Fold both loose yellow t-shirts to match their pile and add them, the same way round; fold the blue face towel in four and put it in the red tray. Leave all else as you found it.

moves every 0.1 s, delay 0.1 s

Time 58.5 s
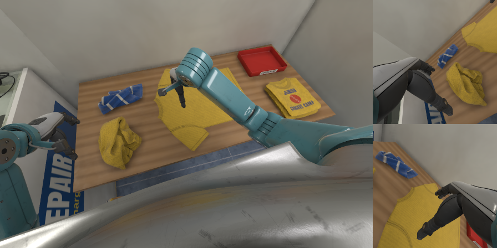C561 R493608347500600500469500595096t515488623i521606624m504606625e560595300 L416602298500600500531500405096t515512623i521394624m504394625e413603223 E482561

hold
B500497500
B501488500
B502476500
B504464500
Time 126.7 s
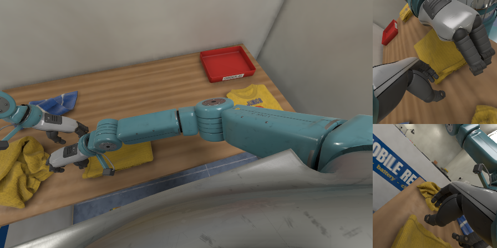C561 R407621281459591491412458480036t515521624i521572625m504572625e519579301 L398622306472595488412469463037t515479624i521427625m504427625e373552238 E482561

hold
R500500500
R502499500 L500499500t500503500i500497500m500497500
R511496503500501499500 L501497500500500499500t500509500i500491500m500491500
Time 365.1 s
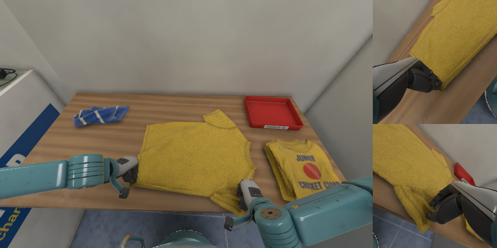C550 R547638287500600500521500598013t515530624i521558626m504558625e612572275 L452632301494598480474479406000t514453623i522452625m504454624e379567266 E500550

R501502504t500505500i500494500m500495500
R502502504t500506500i500494499m500495500
R502503504t500506500i500493499m500495500
R501503504t500506500m500495500
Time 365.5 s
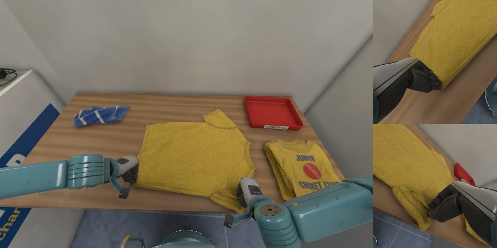C550 R548638288500600500521500598002t515534625i521551625m504552626e612572275 L452632301494598480474479406000t514453623i522452625m504454624e379567266 E500550

Rt500503499i500499500m500499500
Rt502517494i499491496m500495497
R502503501t504531487i498482492m501490495
Rt505539481i497476488m501487493
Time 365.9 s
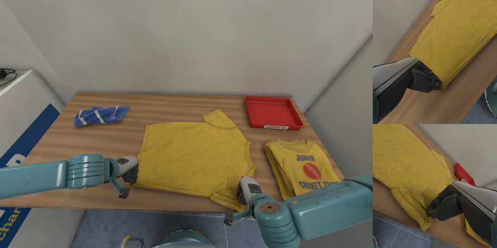C550 R548638289500600500521500598000t514536625i521549625m504550625e612572275 L452632301494598480474479406000t514453623i522452625m504454624e379567266 E500550

hold
Rt505537481
hold
Rm501488493
Ri497477487
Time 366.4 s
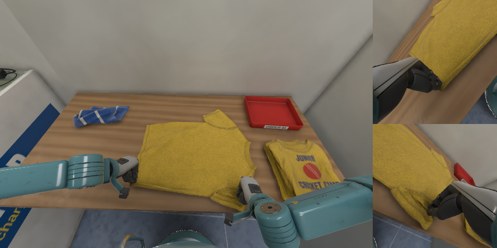C550 R548638289500600500521500598000t515538625i521547625m504548625e613572275 L452632301494598480474479406000t514453623i522452625m504454624e379567266 E500550

R501498502498500500500 L500499501
R501493503496499501500 L500498501
R501489504494499501500t505536481 L500497501500499500500
R501487505493499501500 L501496501
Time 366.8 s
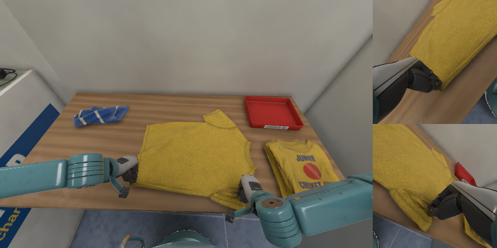C550 R548636290499600495520505598000t515539624i521548625m504548625e614569275 L452631301495598480475479405000t514453623i522452625m504454624e379566266 E500550

R500486507493498501500 L501496501
R500486508493498502500e506481505 L501496502500499500500
R500486509494498501500 L500495503
R501486510496498501500 L500494504500499500500
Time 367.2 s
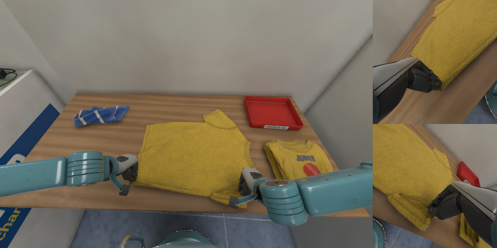C550 R548631292497599486518514597000t515540624i521548625m504548625e616564277 L453629302495598480476479405000t514453623i522452625m504454624e379566267 E500550

R501486513497497501500 L500493506500499500500
R501487515498497500500 L501491507500499500500
R500488517498497500500 L501491509500498500500
R500490519498498500500 L501493510
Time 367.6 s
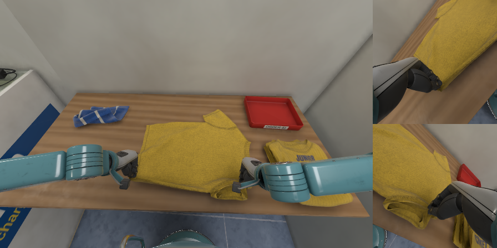C550 R548625298498598482514518597000t515540624i521548625m504548625e618558278 L453626304495598480477479405000t514453623i522452625m504454624e379565268 E500550

R500493520498498500500 L500496512500499500500
R500497519498497500500 L501498512500499500500
R500500519 L501500514500498500500
R500503520500499500500 L501502515500498500500
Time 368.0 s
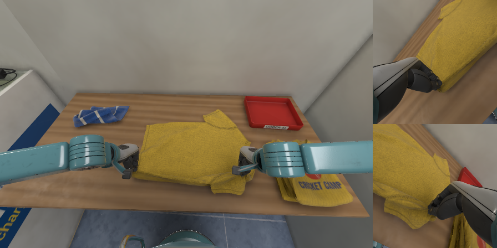C550 R548623307498598479510521597000t515540624i521548625m504548625e618554280 L453625310496598479480479404000t514453623i522452625m504454624e381565271 E500550

R500505520501499500500e497497505 L501504517
R500507520501498500500e496497506 L501506517501499500500
R500508518 L501506516501498500500
R500509515500499500500 L501507514
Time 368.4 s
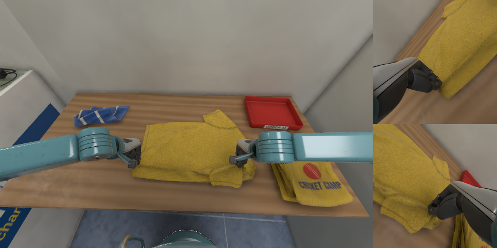C550 R548625315499598479508521598000t515540624i521548625m504548625e616553282 L454627317496598480482479404000t514453623i522452625m504454624e384566274 E500550

R500509513 L501507512e505500506
R501510511 L500509510
R500511509 L500510509
R500513507 L500512507
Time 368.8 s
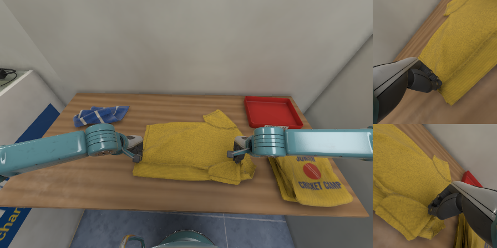C550 R548630320499598479507521598000t515540624i521548625m504548625e614555283 L454631322496598480482479404000t514453623i522452625m504454624e386567276 E500550

R500513506 L501512506
R500512505 L501511505
R500508503 L500507504
hold
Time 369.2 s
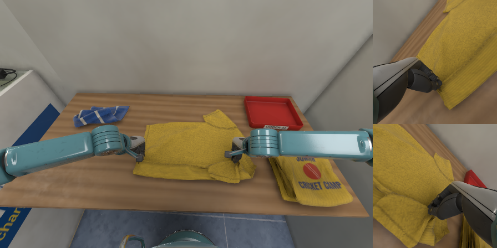C550 R548635322499598479507521598000t515540624i521548625m504548625e613557284 L454635324496598480482479404000t514453623i522452625m504454624e387569276 E500550

L500501500
hold
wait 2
R500498504 L500499500
R500496509501500500500 L500498500501500500500
